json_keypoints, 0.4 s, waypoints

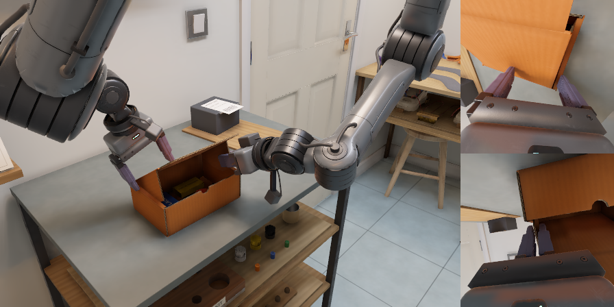R 368 -91 97, 89 -11 -44, 12 99 0, 12. L 463 54 100, -5 -32 -94, 13 94 -33, 88. Base. Camera -131 468 522, 58 -66 -48, -76 -65 -2
{"right": {"points": [261.1, -78.1, 150.6, 366.0, -106.6, 97.5, 369.8, -75.1, 97.4]}, "left": {"points": [468.8, 92.9, 213.5, 469.8, 104.7, 82.4, 456.1, 3.3, 117.9]}, "base": [0.0, 0.0, 0.000]}

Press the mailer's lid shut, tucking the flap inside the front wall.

{"right": {"points": [255.1, -77.4, 153.4, 359.7, -109.6, 100.4, 364.3, -70.7, 100.3]}, "left": {"points": [467.8, 93.6, 203.4, 468.9, 105.5, 72.3, 455.1, 4.1, 107.7]}, "base": [-0.1, 0.0, 0.000]}
